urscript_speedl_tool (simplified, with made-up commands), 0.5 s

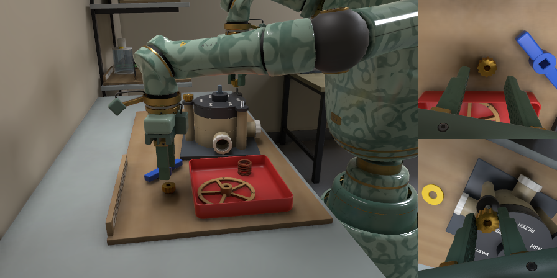R 74 199 929, 0 100 1, 67 1 -75, 27. L -89 302 606, 0 100 2, 9 -2 100, 44. Base. Camera 372, -1 37 93, 100 2 0

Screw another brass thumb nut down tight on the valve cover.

right: speedl(in_tool([0.001, 0.001, 0.038, -0.02, 0.00, 0.39]), a=5)
right: rq_move(255)
left: speedl(in_tool([0.000, 0.000, 0.000, 0.00, 0.00, 0.00]), a=5)
left: rq_move(153)
set_base([0.000, 0.000, 0.000])
